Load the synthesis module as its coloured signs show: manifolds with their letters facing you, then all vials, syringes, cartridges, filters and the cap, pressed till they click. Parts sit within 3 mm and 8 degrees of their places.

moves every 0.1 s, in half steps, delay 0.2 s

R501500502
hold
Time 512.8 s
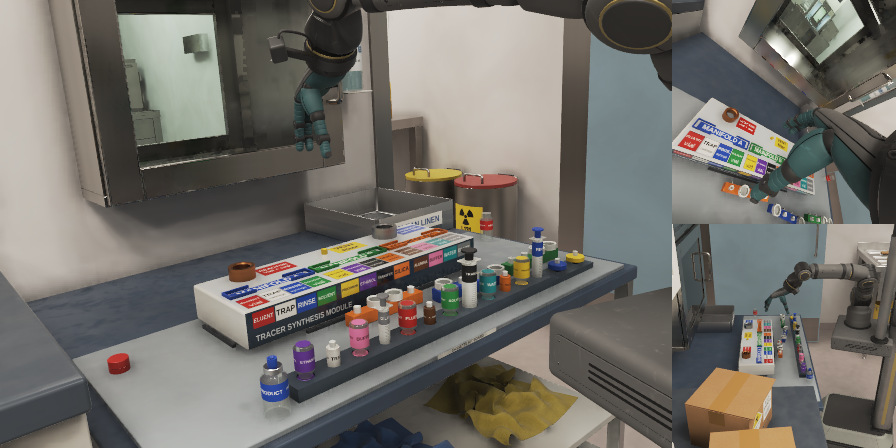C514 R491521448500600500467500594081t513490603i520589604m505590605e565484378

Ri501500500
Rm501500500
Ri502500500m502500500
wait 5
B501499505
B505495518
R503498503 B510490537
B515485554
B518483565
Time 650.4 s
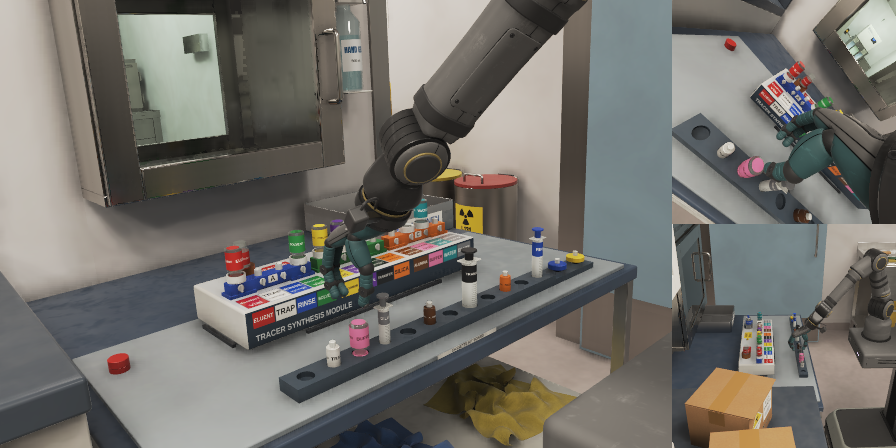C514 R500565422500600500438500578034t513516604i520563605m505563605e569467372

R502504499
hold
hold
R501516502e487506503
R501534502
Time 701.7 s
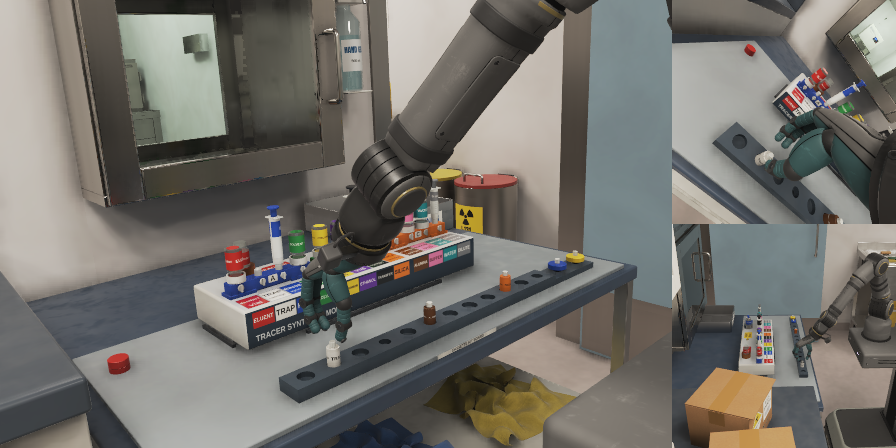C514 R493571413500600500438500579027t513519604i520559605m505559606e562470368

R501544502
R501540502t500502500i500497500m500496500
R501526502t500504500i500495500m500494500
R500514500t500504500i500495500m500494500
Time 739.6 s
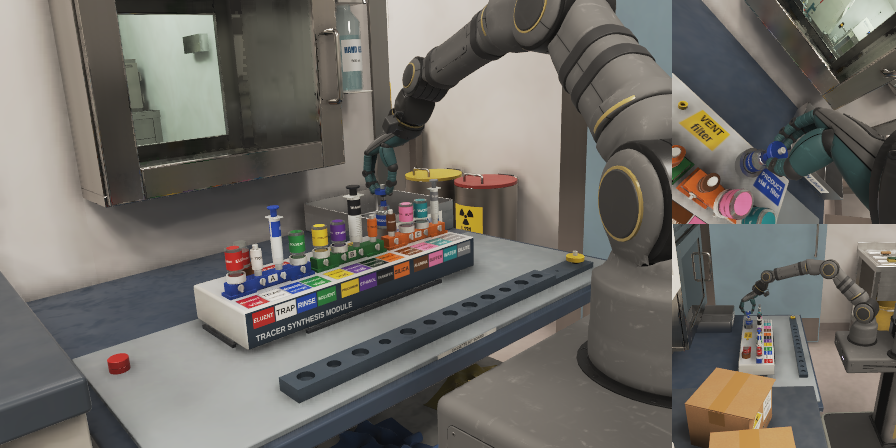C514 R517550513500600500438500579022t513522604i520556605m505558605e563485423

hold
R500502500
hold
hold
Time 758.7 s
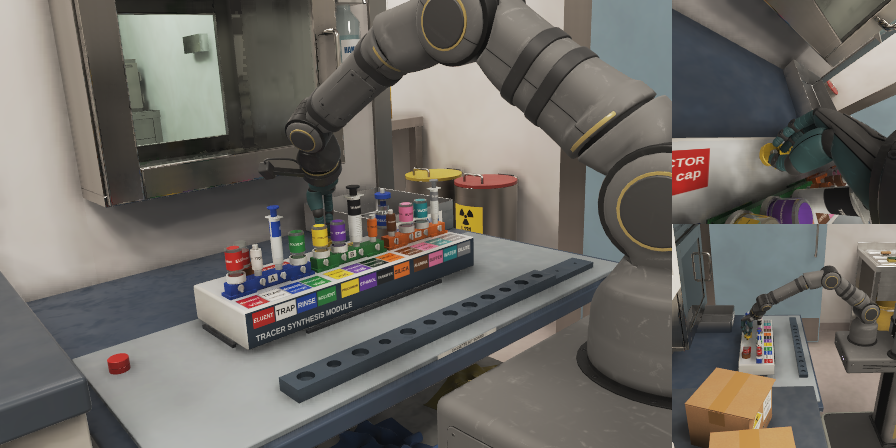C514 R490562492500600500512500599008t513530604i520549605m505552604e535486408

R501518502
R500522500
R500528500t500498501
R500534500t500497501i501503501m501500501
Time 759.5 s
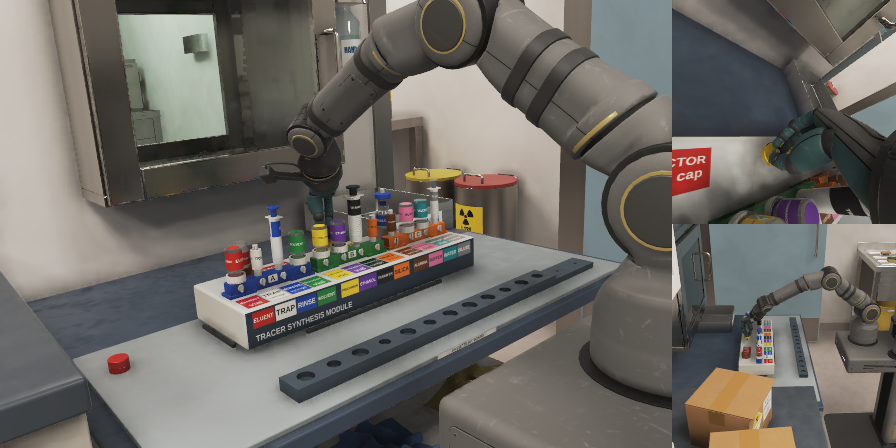C514 R490564492499600501511499599008t513529604i520549604m505550604e534487409

Ri501506502m500502502
R500532500t500493501i501510502m500506502
R500518500t500489501i501514502m500510502
R500506500t500488501i501516502m500511502
R500502500t500486502i501517502m501512502
R501500502t500494501i502516502m501510502
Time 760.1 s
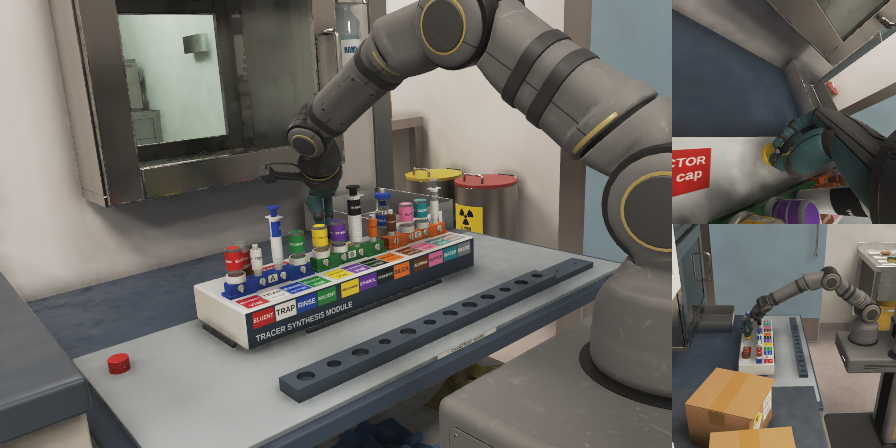C514 R490564492499600501511499599008t513529603i519549604m505551604e534487409

Rt500502500i501504500
R498494501t500501500i500497500m500505501
R486482496500496500500t500496499i499499499m499503499
R471466490500490500500
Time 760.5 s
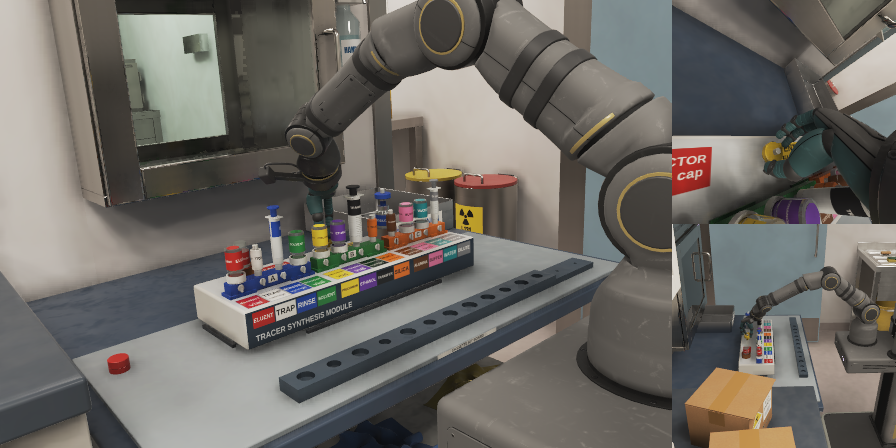C514 R490564492500600500512500599033t513518605i521565606m506562606e534487409

R445448481500482500500m500501499
R423436470500474500500t500499500
R403444458500466500500
R394462447500462500500
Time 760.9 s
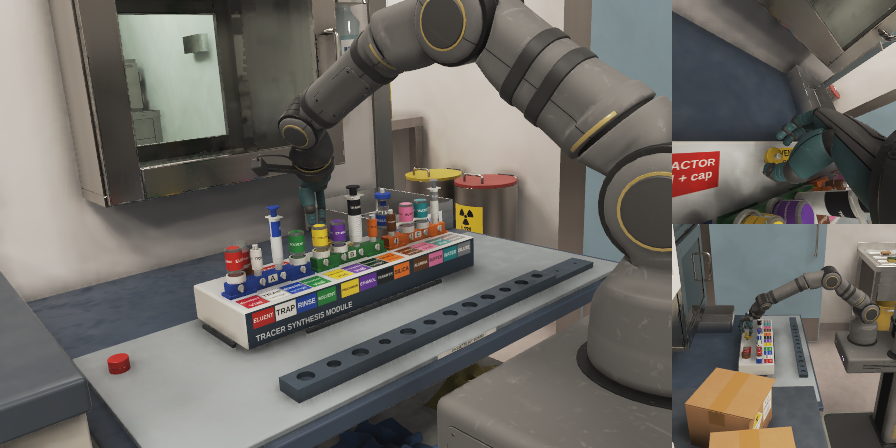C514 R485559490500600500507500600037t513515604i520564605m505565605e534486408

R391482440500462500500
R391492434498462501500
R395498426498460501500
R399500422498460501500
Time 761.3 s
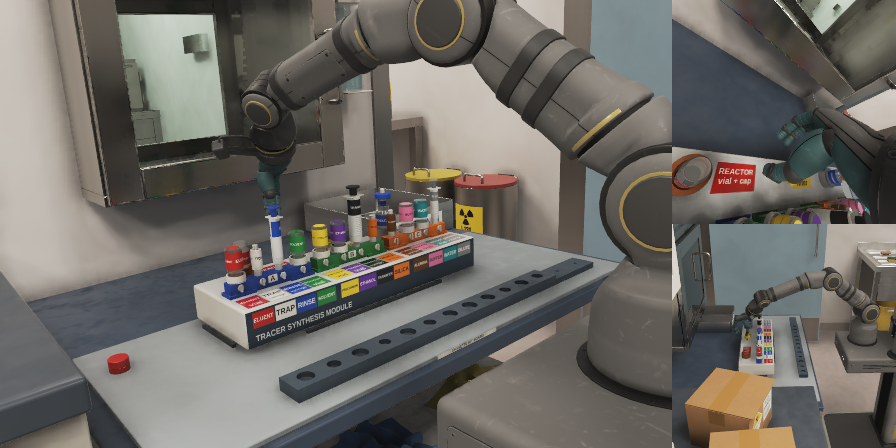C514 R468551482501600500486500599037t513515604i520564605m506565605e532487406

R404500416501460502500
R409500412501460502500
R415504407501460502500
R421510402498460501500
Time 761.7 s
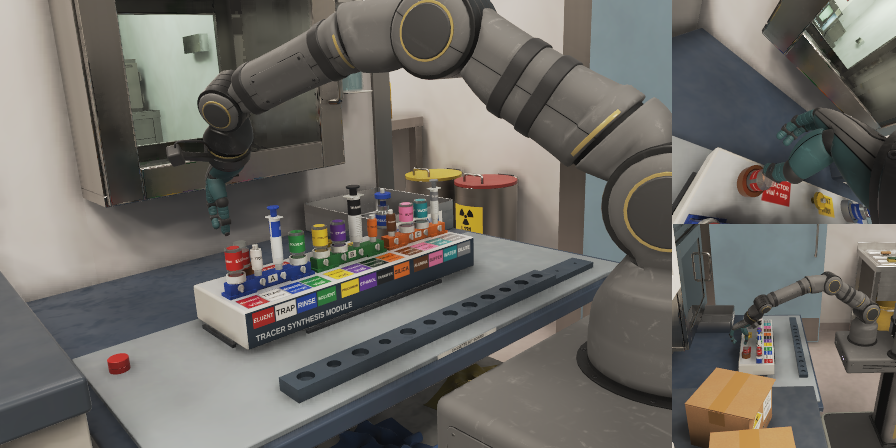C514 R450551468501600500463501593037t513515604i520564605m506565605e527490404

R430530402498462501500
R437550405498464501500
R444572411500468500500
R453584415500470500500
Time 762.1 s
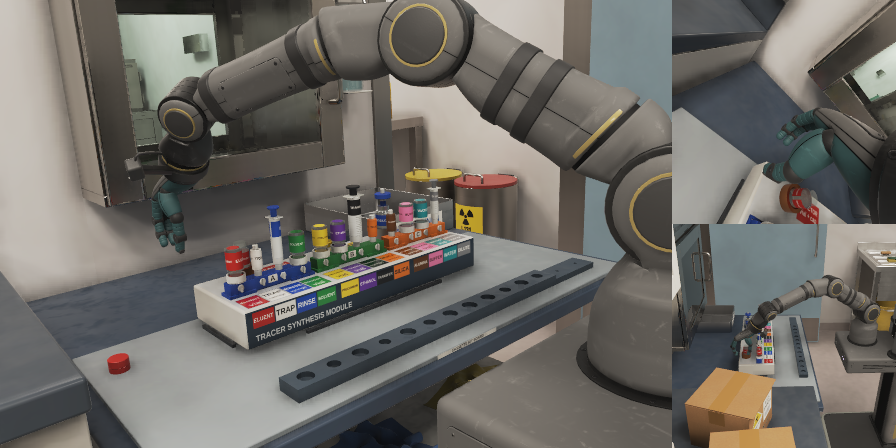C514 R436553452500600500442500582037t513515604i520564605m506565605e524491400

R458592418500472500500
R463590421498472501500
R469574432498476501500
R479556450498482501500
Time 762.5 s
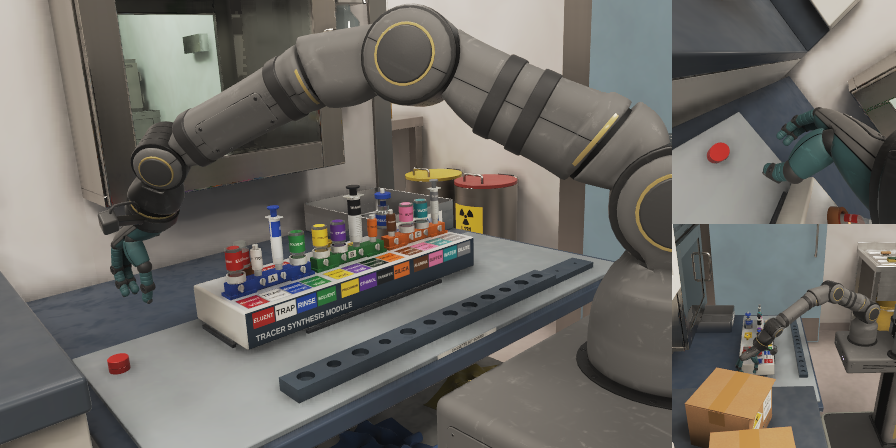C514 R427567436501600500428500569037t513515604i520564605m506565605e519496397

R489532471500490500500
Re497508503
hold
hold
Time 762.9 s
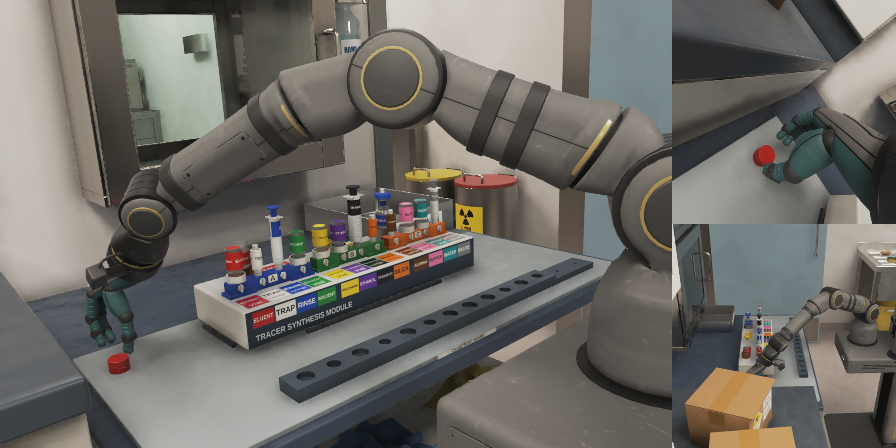C514 R422578426501600500420501560037t513515604i520564605m506565605e515501394

R503500503
hold
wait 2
R501510502
R503520500
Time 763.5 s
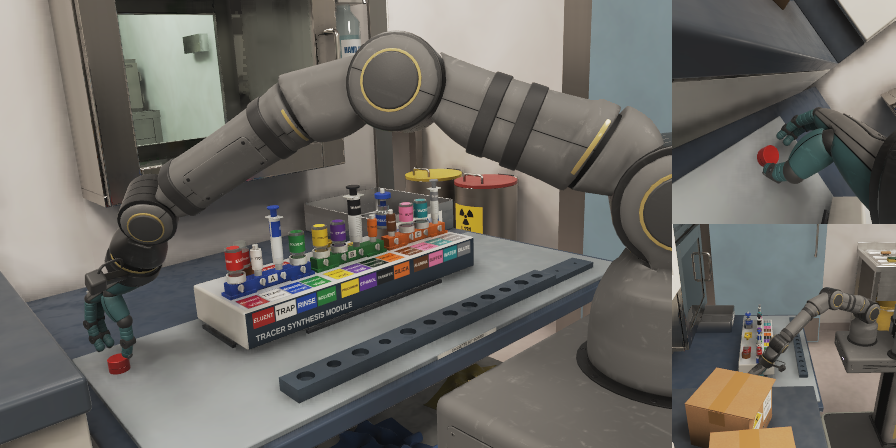C514 R422578426501600500420501560037t513515604i520564605m506565605e515501395

R503526500
R501522502t500503500i500498500m500498500
R501514502t500505500i500495500m500495500
R501508502
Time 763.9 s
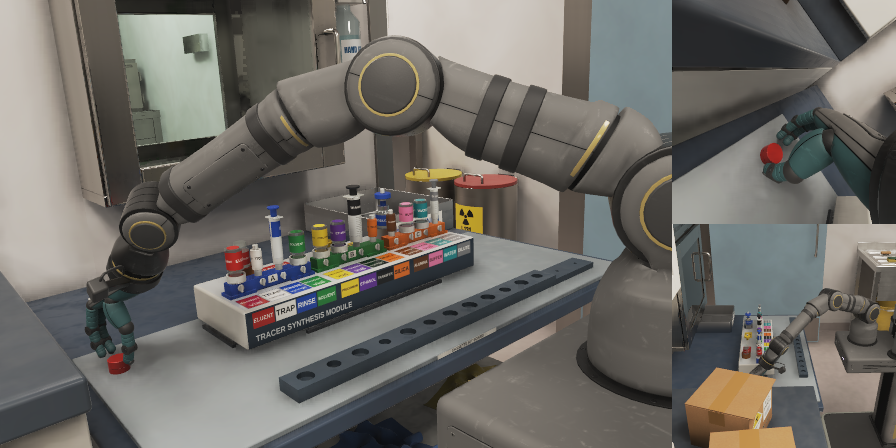C514 R422581426501600500420501560037t513515604i520564605m506565605e515502395

Rt500504500i500495500m500495500
Rt500503500i500496500m500495500
Rt500503500i500496500m500495500
Rt500504500i500495500m500495500
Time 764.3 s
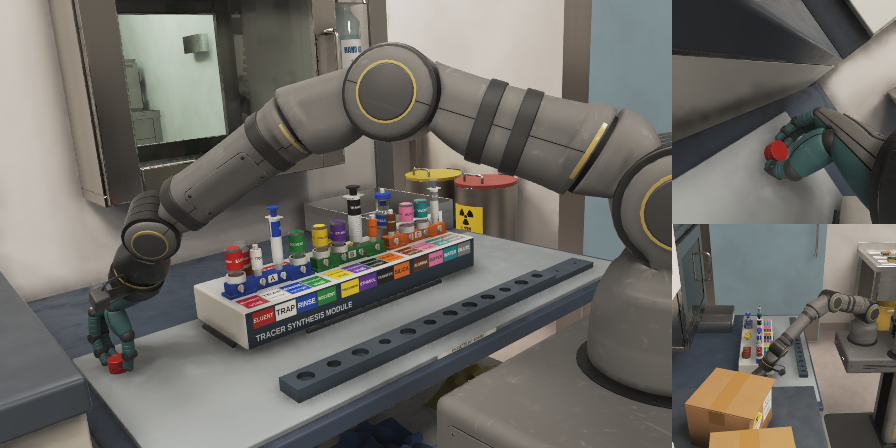C514 R422583426501600500420501560027t513519604i520559605m506559605e514503395

Rt500499500i500495500m499500500
Rt500503499i500499499m500499499
Rt501509498i499498499m500497499
Rt501514497i499497499m500495498
